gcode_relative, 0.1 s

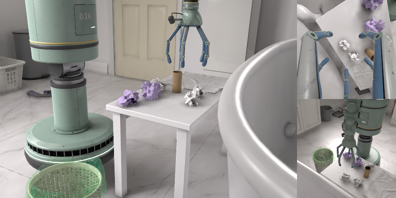R 534 141 631, 1 0 -100, -16 99 0, 134, tips 0 -78 192, 68 -22 192, 42 57 192, -42 57 192, -68 -22 192. Camera 985 -906 856, -49 81 -32, 85 52 1

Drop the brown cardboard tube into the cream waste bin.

G91 G1 X-14.4 Y17.7 Z-4.3 A-0.2 B0.0 C1.4 S114.9
M100 (thumb) 0.0 3.9 0.0
M100 (index) -4.4 1.1 0.0
M100 (middle) -3.2 -3.0 0.0
M100 (ring) 3.2 -3.0 0.0
M100 (little) 3.4 1.1 0.0
